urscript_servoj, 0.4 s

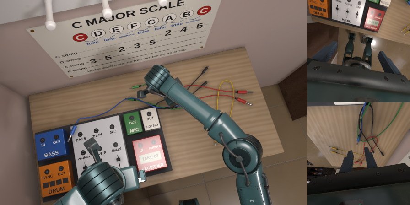R joints 107 4 -122 46 -70 96 113, 591 -150 155, -7 -33 -94, 97 18 -14, 30. L joints 145 25 -106 95 -41 97 -114, 356 80 373, 0 0 -100, 0 -100 0, 110. Torso joints 385. Base. Camera 347 -16 1039, 27 -5 -96, -24 -97 -1
servoj([1.8715, 0.0762, -2.1238, 0.7994, -1.2166, 1.6784, 1.9688]) # right
rq_move(185) # right
servoj([2.5221, 0.4424, -1.8416, 1.6586, -0.7177, 1.6853, -1.9934]) # left
rq_move(0) # left
set_torso([0.385])
set_base([0.000, 0.000, 0.0000])

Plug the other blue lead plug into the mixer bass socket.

servoj([1.8033, 0.0558, -2.1909, 0.7655, -1.2337, 1.6552, 2.3386]) # right
